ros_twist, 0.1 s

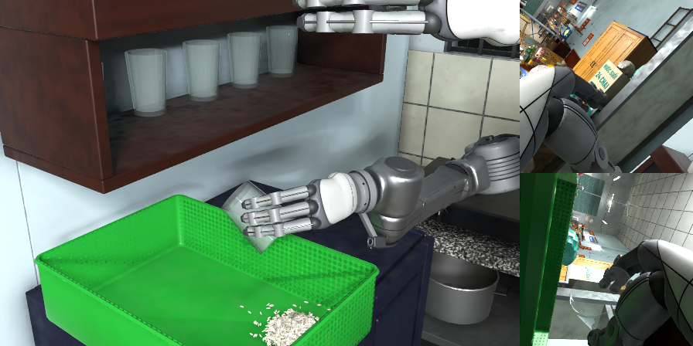R 632 405 175, 84 49 -22, -40 85 35, 56, tips 12 13 134, 26 84 136, 7 87 135, -11 85 132. L 442 524 504, 99 -2 -14, -4 -99 -13, 104, tips 9 10 133, 25 -112 135, 7 -113 135, -11 -113 131. Camera 202 975 539, 56 -74 -38, -80 -60 0

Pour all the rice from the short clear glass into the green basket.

right_twist: {linear: {x: 0.006, y: 0.009, z: -0.005}, angular: {x: -0.03, y: 0.33, z: 0.00}}
right_gripper: {position: 0.041}
right_thumb: {thumb_x: 0.000, thumb_y: 0.000, thumb_z: 0.000}
right_index: {index_x: 0.000, index_y: 0.000, index_z: 0.000}
right_middle: {middle_x: 0.000, middle_y: 0.000, middle_z: 0.000}
right_ring: {ring_x: 0.000, ring_y: 0.000, ring_z: 0.000}
left_twist: {linear: {x: 0.000, y: 0.000, z: 0.000}, angular: {x: 0.00, y: 0.00, z: 0.00}}
left_gripper: {position: 0.104}
left_thumb: {thumb_x: 0.000, thumb_y: 0.000, thumb_z: 0.000}
left_index: {index_x: 0.000, index_y: 0.000, index_z: 0.000}
left_middle: {middle_x: 0.000, middle_y: 0.000, middle_z: 0.000}
left_ring: {ring_x: 0.000, ring_y: 0.000, ring_z: 0.000}
